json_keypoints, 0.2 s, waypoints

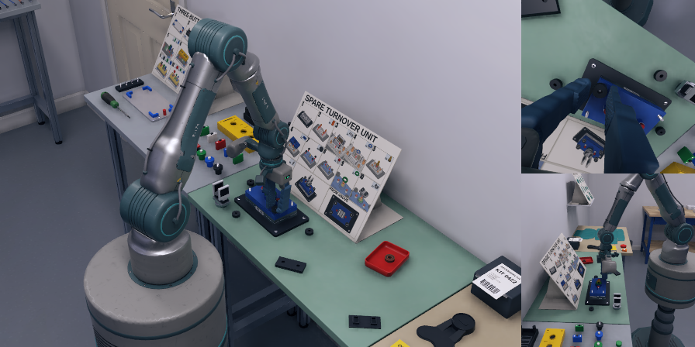R 464 23 936, 0 0 -100, 2 100 0, 29. Base. Camera -745 -1081 2218, 59 56 -58, 68 -74 -2
{"arm": {"points": [464.8, 23.4, 1056.4, 464.0, -1.1, 936.4, 465.0, 48.0, 936.4]}, "base": [0.0, 0.0, 0.000]}

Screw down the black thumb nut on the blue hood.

{"arm": {"points": [458.0, 21.8, 1056.3, 469.4, 0.1, 936.2, 445.8, 43.2, 936.3]}, "base": [-0.6, -0.7, 0.000]}
